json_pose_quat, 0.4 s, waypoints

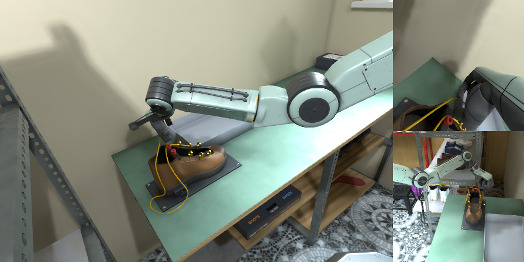R 839 137 171, 0 -16 -99, 85 -53 8, 0, tips 22 45 129, 25 65 130, 8 53 78, -13 50 69. Base. Camera 352 628 622, 48 -68 -55, -85 -50 -13
{"arm": {"position": [0.839, 0.137, 0.171], "rotation": [0.070, 0.873, 0.481, -0.041], "gripper": 0.000, "thumb": [0.022, 0.045, 0.129], "index": [0.025, 0.065, 0.130], "middle": [0.008, 0.053, 0.078], "ring": [-0.013, 0.050, 0.069]}, "base": [0.000, 0.000, 0.000]}

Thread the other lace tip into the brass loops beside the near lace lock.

{"arm": {"position": [0.789, 0.126, 0.161], "rotation": [0.048, 0.877, 0.477, -0.010], "thumb": [0.022, 0.047, 0.128], "index": [0.026, 0.062, 0.128], "ring": [-0.013, 0.050, 0.070]}}
